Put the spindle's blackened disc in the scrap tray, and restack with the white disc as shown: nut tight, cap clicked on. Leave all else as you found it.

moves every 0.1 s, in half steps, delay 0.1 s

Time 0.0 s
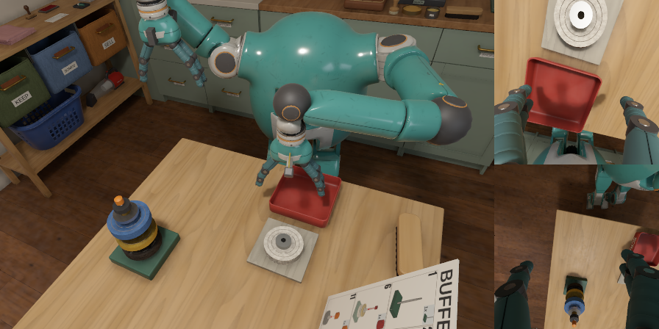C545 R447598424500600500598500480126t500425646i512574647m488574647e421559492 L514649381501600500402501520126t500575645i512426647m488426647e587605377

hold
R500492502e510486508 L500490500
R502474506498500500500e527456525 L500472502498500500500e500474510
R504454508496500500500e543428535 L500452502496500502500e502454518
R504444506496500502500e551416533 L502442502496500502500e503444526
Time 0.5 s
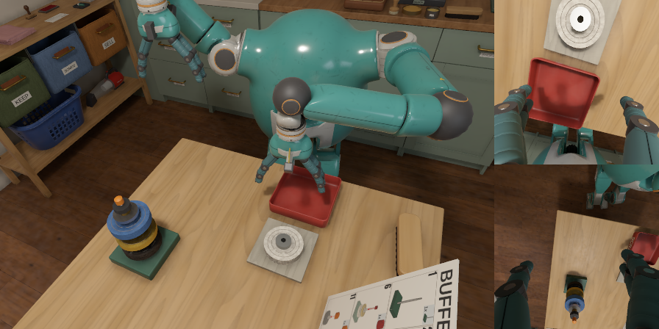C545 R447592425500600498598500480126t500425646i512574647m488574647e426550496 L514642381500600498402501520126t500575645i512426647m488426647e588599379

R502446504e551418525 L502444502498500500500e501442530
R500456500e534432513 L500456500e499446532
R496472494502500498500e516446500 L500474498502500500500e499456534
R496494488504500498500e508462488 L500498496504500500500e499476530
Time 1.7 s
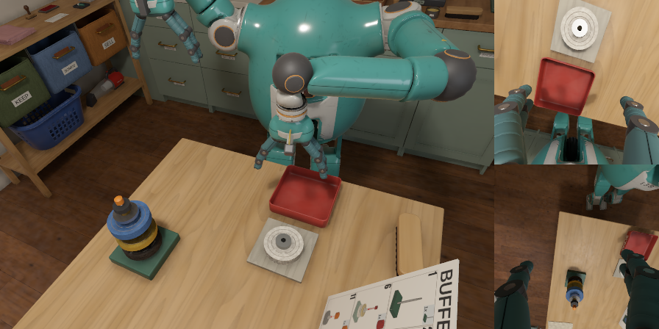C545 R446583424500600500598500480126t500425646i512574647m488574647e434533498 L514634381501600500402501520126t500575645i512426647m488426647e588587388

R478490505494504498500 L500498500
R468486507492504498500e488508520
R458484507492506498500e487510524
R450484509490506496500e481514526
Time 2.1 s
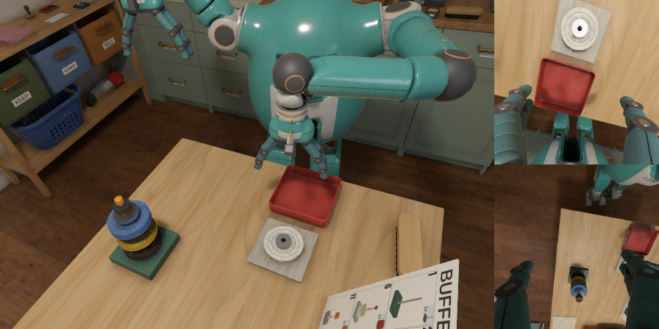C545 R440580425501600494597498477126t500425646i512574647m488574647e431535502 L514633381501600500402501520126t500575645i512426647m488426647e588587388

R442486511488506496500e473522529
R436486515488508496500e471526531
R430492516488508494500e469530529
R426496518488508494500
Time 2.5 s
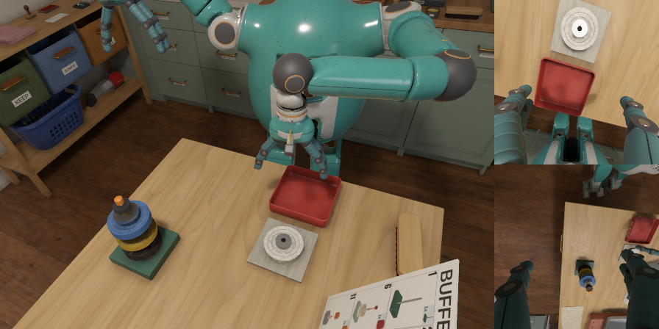C545 R426578428505599485596491472126t500425646i512574647m488574647e425541508 L514634381501600500402501520126t500575645i512426647m488426647e588587388

R426502516488506494500
R426512514490504492500
R426522512492504492500
R430530508492502492500e462550507
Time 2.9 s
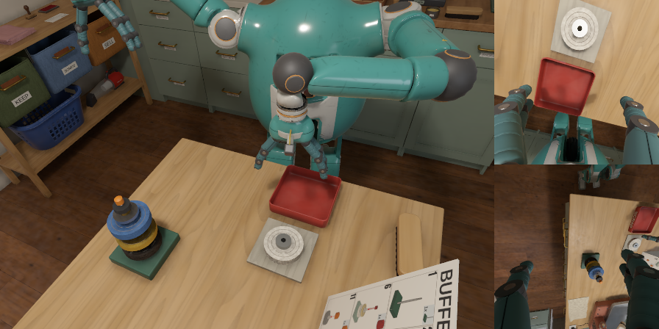C545 R409580431511597477594482469126t500425646i512574647m488574647e416551513 L514633381501600500402501520126t500575645i512426647m488426647e588587388

R436536503494500492500e458556499
R442544495496498490500e460554487
R450548487498496492500e464550481
R458554479502492494500e465550469
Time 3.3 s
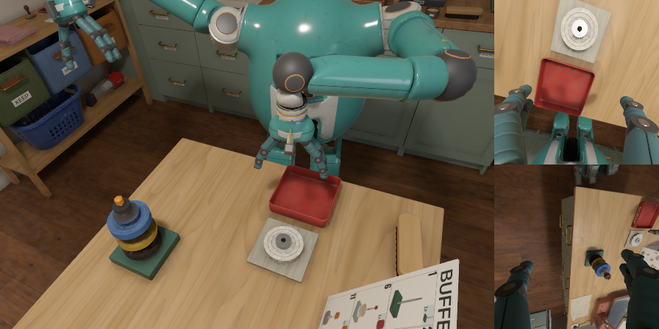C545 R397590430518595474592474472126t500425646i512574647m488574647e408563511 L514634381501600500402501520126t500575645i512426647m488426647e588587388

R469552471504490496500e471542461
R479554464504488498500e475538455
R487552460506486500500e479534450
R493540456506484502500e485526446
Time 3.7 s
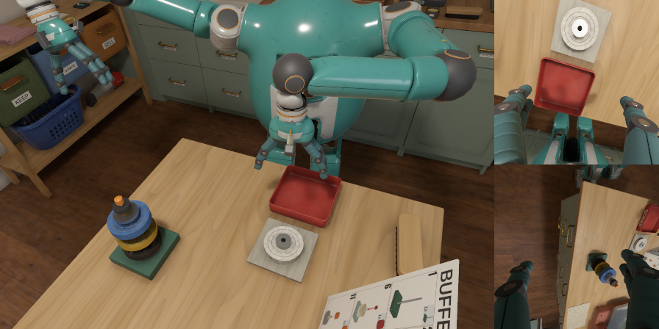C545 R392601423523595479594473480126t500425646i512574647m488574647e402572501 L514634381501600500402501520126t500575645i512426647m488426647e588587388

R497534456506484504500e489516442
R503530456508484508500e495510444
R505520456508484510500e501504446
R507516456508484512500e501496446
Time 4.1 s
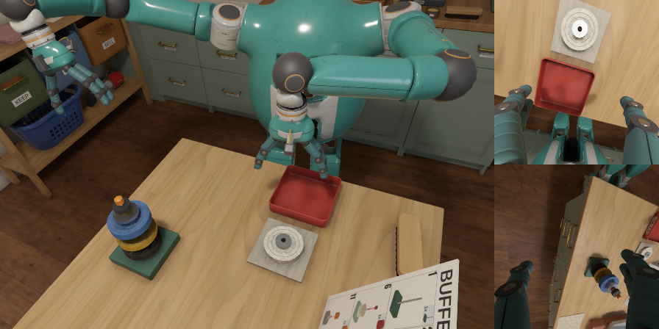C545 R392607413520597487597478490126t500425646i512574647m488574647e400574489 L514633381501600500402501520126t500575645i512426647m488426647e588586388

R509510460508484512500e505490448
R509500464508486514500e509488452
R507498468508488514500e511486458
R505492472506490514500e513480466
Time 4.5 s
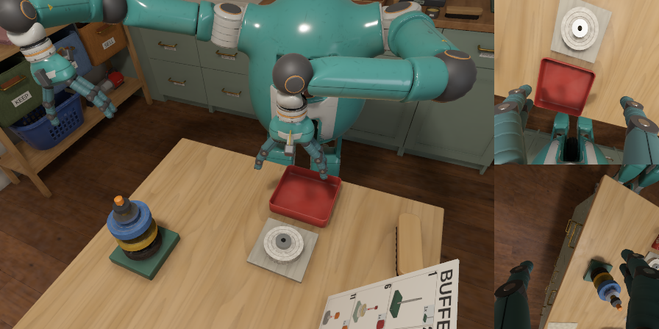C545 R393608405512599495599488500126t500425646i512574647m488574647e402572478 L514633380501600500402501520126t500575645i512426647m488426647e588586388

R505492476504490512500e513480472
R504490480504492512500
R502488486504494510500
R502492490504494508500
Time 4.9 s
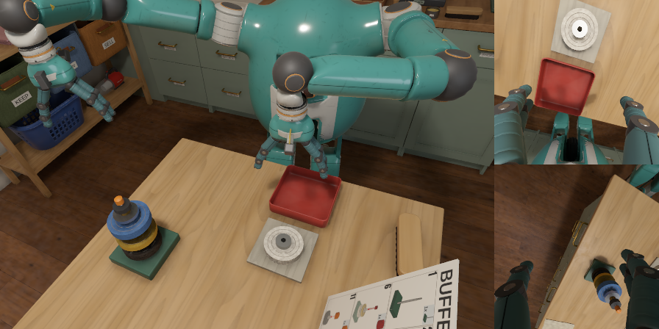C545 R394606401503600499600497506126t500425646i512574647m488574647e405568472 L514633381501600500402501520126t500575645i512426647m488426647e588587388

R502492492502496506500e506490488
R500496494e506488498
Re502496498
R500500500
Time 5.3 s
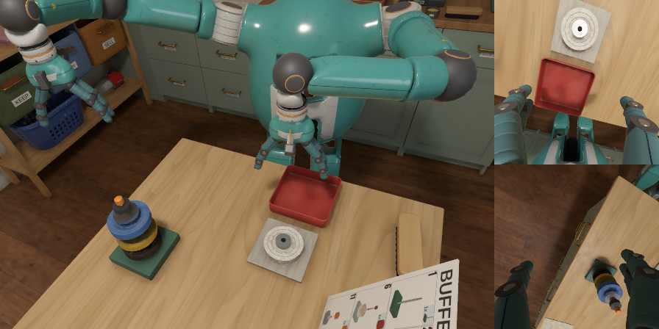C545 R394605400500600500600500508126t500425646i512574647m488574647e406567471 L514633381501600500402501520126t500575645i512426647m488426647e588587388

hold
hold
hold
B500498507
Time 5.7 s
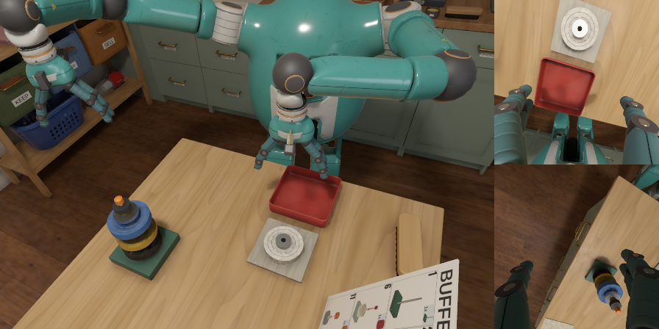C545 R394605400500600500600500508126t500425646i512574647m488574647e406567471 L514633381501600500402501520126t500575645i512426647m488426647e588587388

B499495522
B499491538
B499487551
B499485561
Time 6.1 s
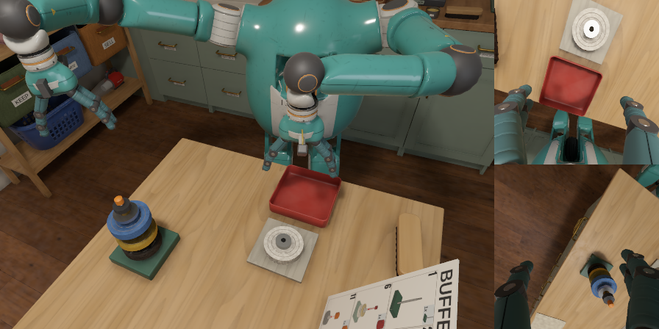C545 R400605387500600500598500518126t500425646i512574647m488574647e405567459 L522633380501600500400501510126t500575645i512426647m488426647e594587395

B499483567
B499483569
B499484566
B499486560
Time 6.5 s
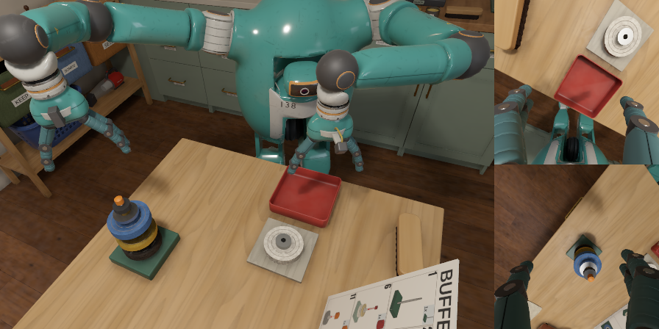C545 R416605363500600500593500538126t500425646i512574647m488574647e406567434 L537633381501600500401501489126t500575645i512426647m488426647e605587410

B499488548
B499491534
B500495519
hold
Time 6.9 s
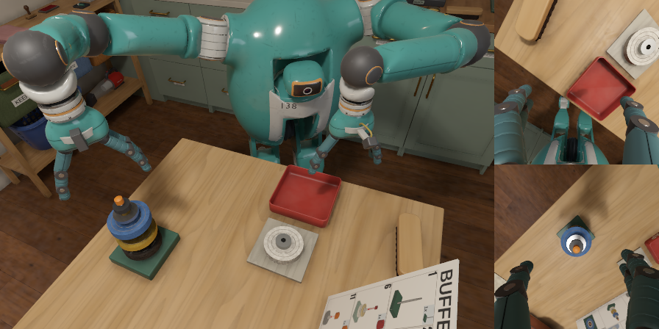C545 R427605351500600500588500548126t500425646i512574647m488574647e409567420 L545633382501600500402501478126t500575645i512426647m488426647e609587419

hold
hold
hold
hold
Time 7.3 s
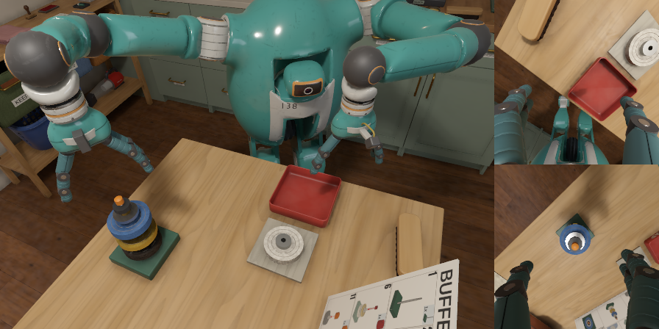C545 R427605351500600500588500548126t500425646i512574647m488574647e409567420 L545633382501600500402501478126t500575645i512426647m488426647e609587419

hold
hold
R502514502t500504500i500496500m500496500 L532500507
R504526502t500512500i500488500m500488500 L564500513
R504520502 L588500518
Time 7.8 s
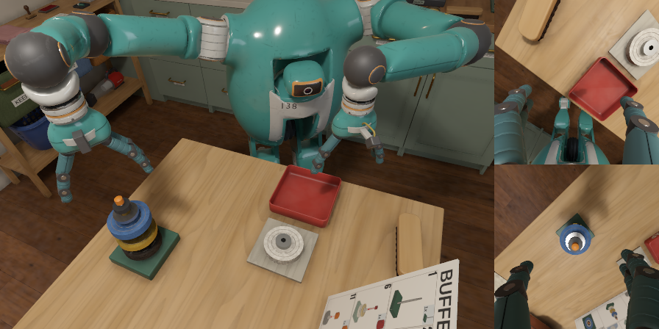C545 R427607351500600500588500548126t500428646i512571647m488571647e408568421 L550633383501600500402501478126t500575645i512426647m488426647e615587421

Rt500510499i500490499m500490499 L600500520
Rt500507499i500489499m500489499 L606500522
Rt500506500i500489500m500489500 L606500522
Rt500506500i500488500m500488500 L604500520
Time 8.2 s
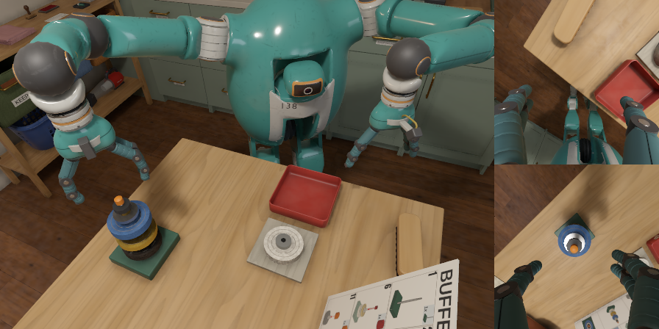C545 R428609351500600500588500548098t500441645i512556646m488556646e408568421 L571633387500600500402500478126t500575645i512426647m488426647e633588433

Rt500506500i500487500m500487500 L602500520
Rt500508500i500488500m500488500 L588500518
Rt500508500i500488500m500488500 L568500514
R500500500t500509500i500495500m500495500 L538500507
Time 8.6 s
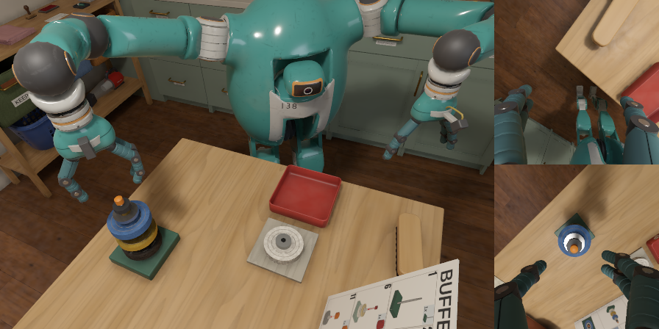C545 R428609351500600500588500548076t500448645i512542646m488542646e408568421 L592633391500600500402500478126t500575645i512426647m488426647e645588444

Rt500509500i500495500m500495500 L512500502
Rt500509500i500497500m500497500
Rt500510500
Rt500507499i500493499m500493499
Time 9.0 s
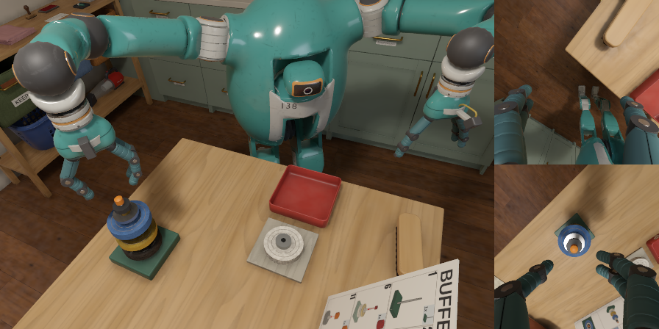C545 R428609351500600500588500548060t500459646i512536647m488536647e408568421 L595633392501600500402501478126t500575645i512426647m488426647e645588445

Rt500501500i500498500m500498500
R494512502t500507500i500491500m500491500
R484530506t500511500i500489500m500489500
R484542506t500512500i500488500m500488500
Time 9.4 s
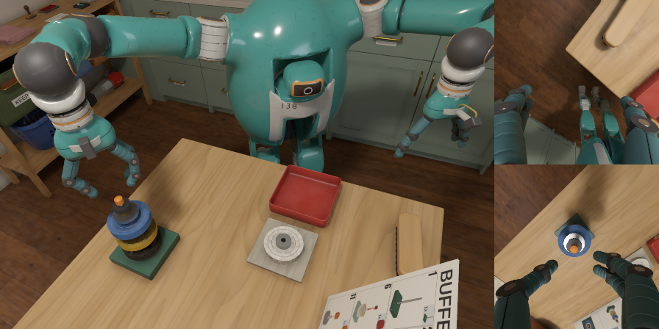C545 R427611351500600500588500548047t500466645i512530646m488530646e407569422 L595633392501600500402501478126t500575645i512426647m488426647e645588445

R492546502t500511500i500495500m500495500
R498540500t500505500i500497500m500497500
R500528500i500498500m500498500
R500516500t500508497i500492498m500492498
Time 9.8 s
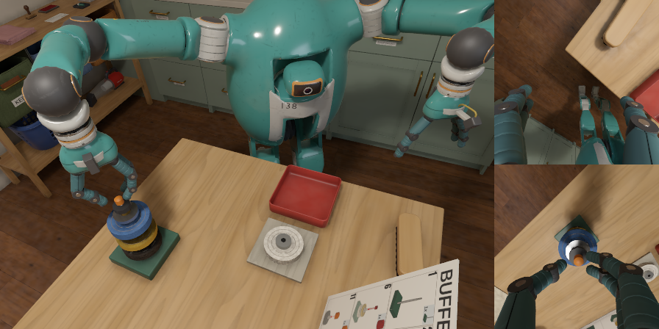C545 R425620352500600500588500548027t500478645i512521646m488521646e405571423 L595633392501600500402501478126t500575645i512426647m488426647e645588445

Rt500501500i500499500m500499500
Rt500507498i500496499m500496499
Rt500497501i500503501m500503501
Rt500499501i500501501m500501501
Rt500501502i500497501m500497501
Rt500503501
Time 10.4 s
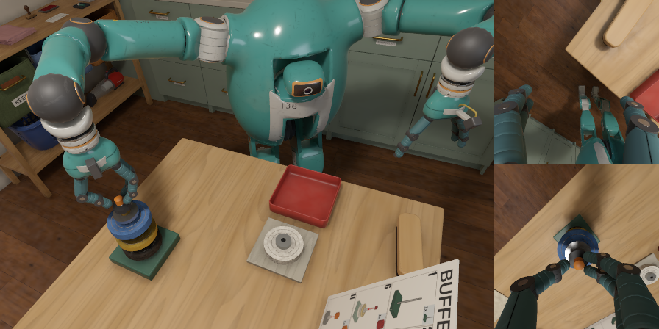C545 R425621352500600500588500548021t500481645i512519646m488519646e405572423 L595633392501600500402501478126t500575645i512426647m488426647e645588445

Rt500504500i500495500m500495500
Rt500505500i500495500m500495500
Rt500505500i500495500m500495500
R500500500500498502500t500505500i500495500m500498500
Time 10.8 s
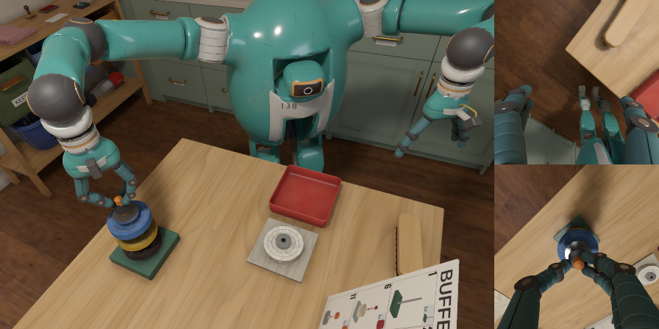C545 R425621352500600500588500548011t500486646i512513647m488514647e405572423 L595633392501600500402501478126t500575645i512426647m488426647e645588445

Rt500505500i500499500m500500499
Rt500504498i500496498m500495498
Rt500509495i500492496m500490496
Rt500514493i500488495m500486495
hold
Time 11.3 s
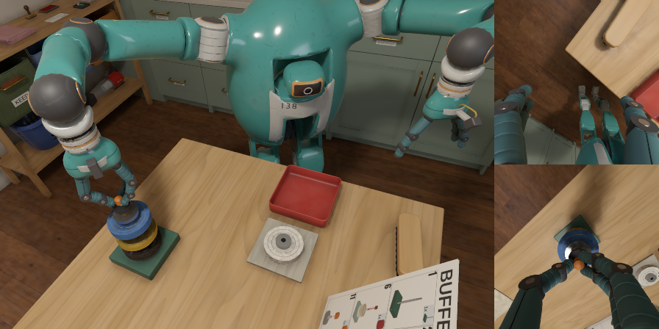C545 R425621352500600500587500549004t500489645i512510646m488511646e405572423 L595633392501600500402501478126t500575645i512426647m488426647e645588445

hold
R500498500
R500496500
R500494500
R500494500
R500492500
hold
R500492500
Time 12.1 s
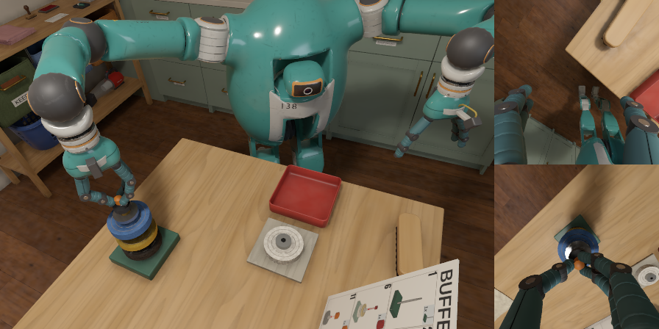C545 R425620352500600500587500549004t500489645i512510646m488511646e405571423 L595633392501600500402501478126t500575645i512426647m488426647e645588445

R500498500
hold
hold
hold
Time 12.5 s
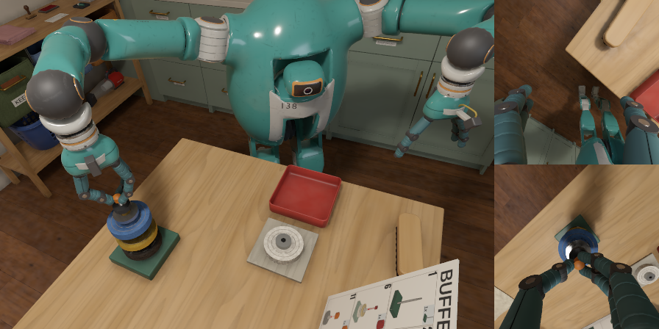C545 R425619352500600500587500549004t500489645i512510646m488511646e405571423 L595633392501600500402501478126t500575645i512426647m488426647e645588445

R510476514500502500500
R523458531500506500500t500511495i500491496m500490496
R543468557500508500500i500492497m500491497
R558490579500510500500t500510496i500493497m500492497
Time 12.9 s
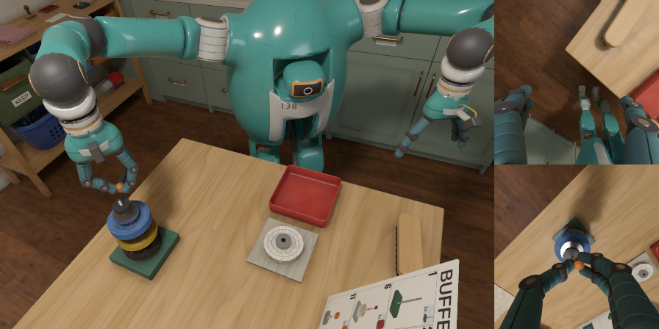C545 R430614359499600500589501545004t500489645i512510646m488511646e403569427 L595633392501600500402501478126t500575645i512426647m488426647e645588445

R564504585500512500500t500509496
R564516585500512498500
R558538579502512498500t500508496m500493497
R550560569502512500500i500494497
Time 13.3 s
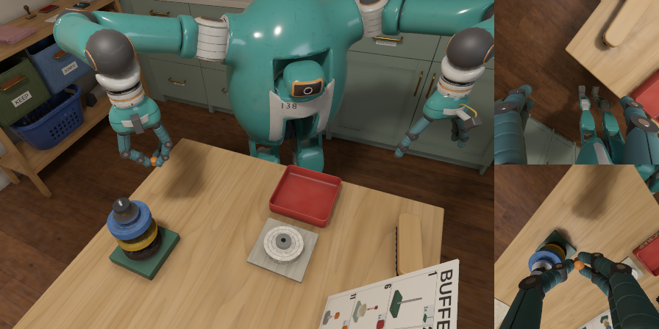C545 R444617377500600499593501537004t500489645i512510646m488511647e398570435 L595633392501600500402501478126t500575645i512426647m488426647e645588445

R537584549502512500500i500494498
R523598531502512498500t500508497
R512606514502512498500
R504610504500512498500
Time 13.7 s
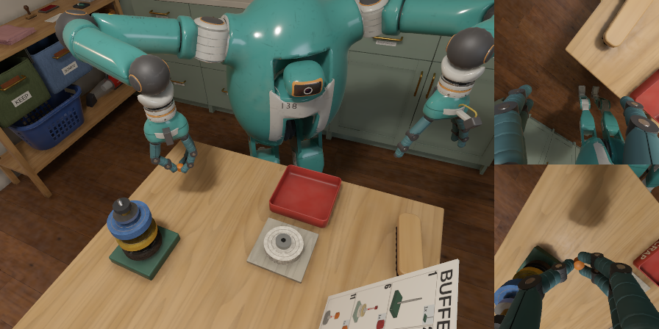C545 R450638384499600500596501529004t500489645i512510646m488510646e397573436 L595633392501600500402501478126t500575645i512426647m488426647e645588445

R502610500500510498500e502514484
R500606500500510500500e505512476
R498592500498510500500
R500576502500506500500
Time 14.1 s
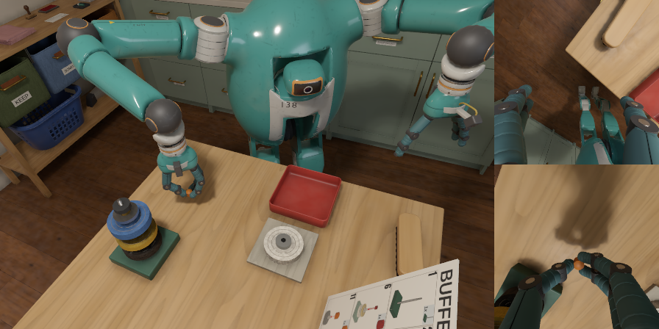C545 R450661385500600501598500521004t500489645i512510646m488510646e398577431 L595634392501600501402501478126t500575645i512426647m488426647e645588445

R500536498
R500512500
hold
hold
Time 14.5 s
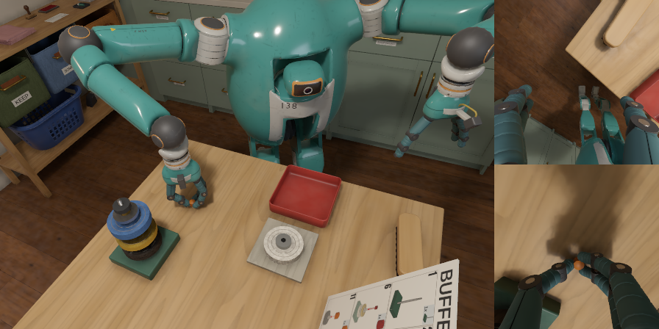C545 R450666385500600500598500520004t500489645i512510646m488510646e398578430 L595633392501600500402501478126t500575645i512426647m488426647e645588445

R500500500500502500500
R498504498
R496506498
R498508498
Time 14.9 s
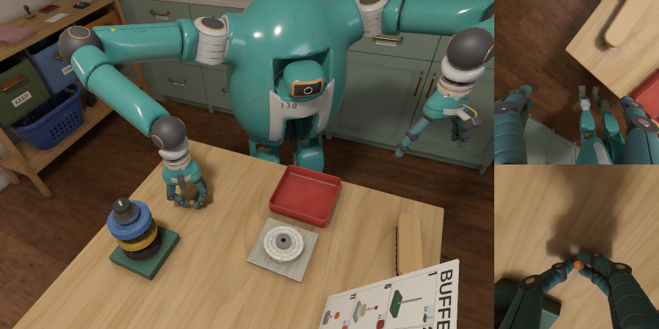C545 R450667384500600500598500519004t500489645i512510646m488510646e398578430 L595633392501600500402501478126t500575645i512426647m488426647e645588445

R500510500
R500512500
R500500500
hold
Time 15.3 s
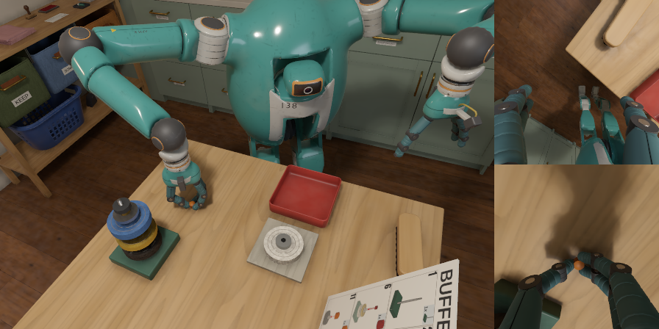C545 R450667384500600500598500519004t500489645i512510646m488510646e398578429 L595633392501600500402501478126t500575645i512426647m488426647e645588445

hold
hold
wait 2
Ri500495498m500494498
Rt500501498i500501499m500500499
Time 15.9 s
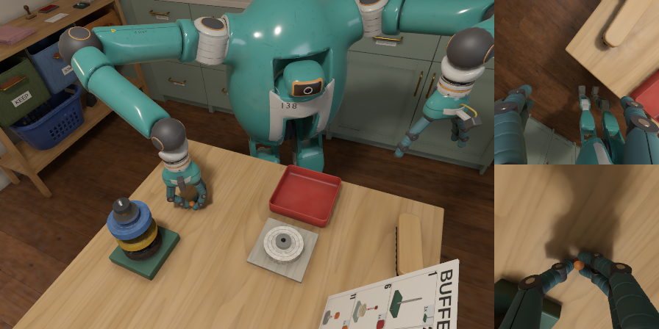C545 R450667384500600500598500519004t500489645i512510646m488510646e398578429 L595633392501600500402501478126t500575645i512426647m488426647e645588445

R500500500500498500500t500488500i500513500m500512500
Rt500480500i500520500m500520500
Rt500480501i500521501m500520501
Ri500513500m500513500
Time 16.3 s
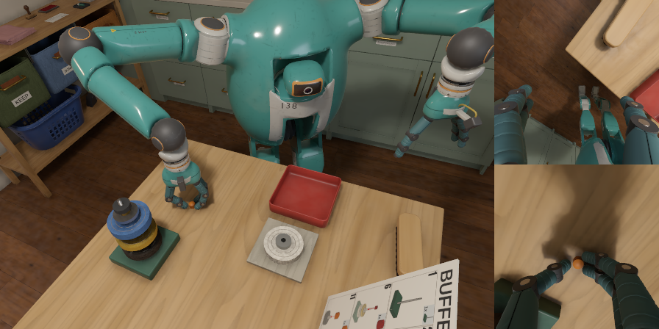C545 R450667384500600500598500520031t500475645i512523646m488523646e398578429 L595633392501600500402501478126t500575645i512426647m488426647e645588445

Rt500495500
Ri500502500m500502500
hold
hold
R500468502500504500500
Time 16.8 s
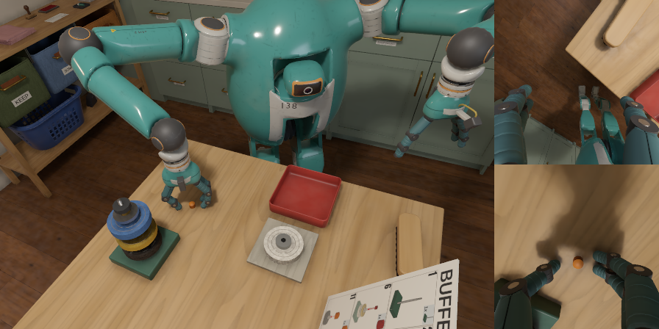C545 R450667384500600500598500520048t500467645i512532646m488532647e398578429 L595633392501600500402501478126t500575645i512426647m488426647e645588445

R500432502500510500500
R500406500500520500500
R500396500500528500500
R500392500500532500500
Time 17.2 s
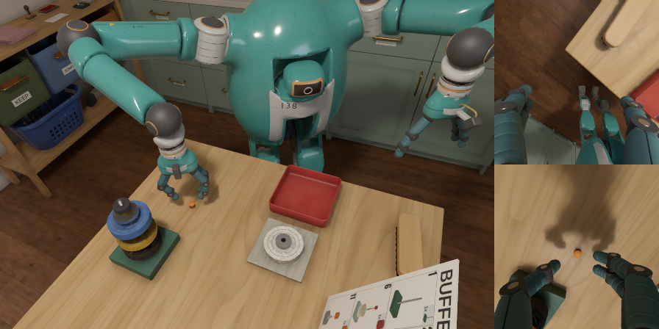C545 R450652384500600500600500509048t500467645i512532646m488532647e397574435 L595633392501600500402501478126t500575645i512426647m488426647e645588445

R498392500500532500500
R494392492502532500500
R486396482502532500500
R473408463500532500500
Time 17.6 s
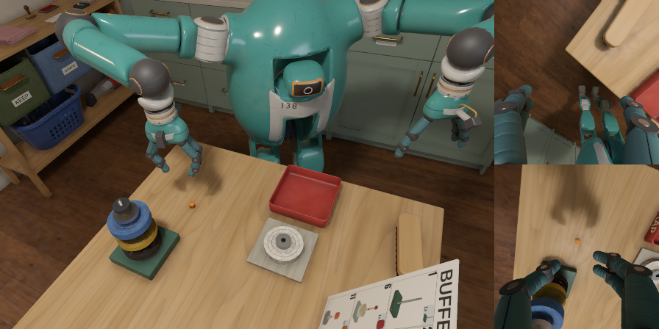C545 R448628383500600500599500485048t500467645i512532646m488532647e397571437 L595633392501600500402501478126t500575645i512426647m488426647e645588445

R459424443500532500500
R448450427502532500500e521490472
R440472419500532500500e523490467
R436488415500532500500
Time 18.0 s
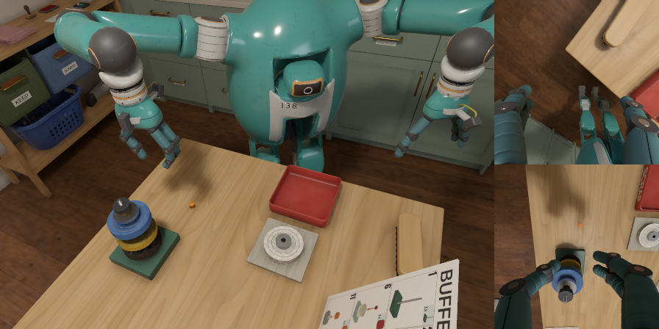C545 R439613370501600500592500461048t500467645i512532646m488532647e400569432 L595633392501600500402501478126t500575645i512426647m488426647e645588445

R438500417500530502500
R450516431498526502500
R465526453498518502500
R481520478498510502500
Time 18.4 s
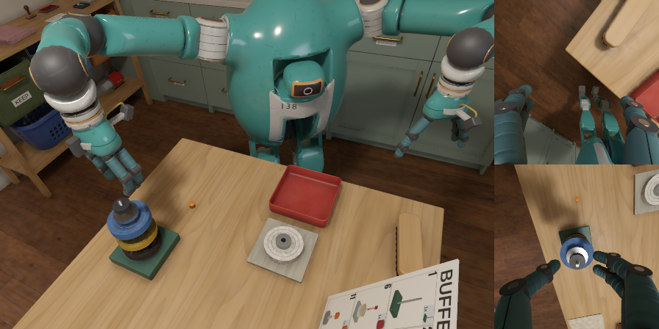C545 R427614354501600500582500443048t500467645i512532646m488532647e405570424 L595633392501600500402501478126t500575645i512426647m488426647e645588445

R494508494
hold
hold
hold
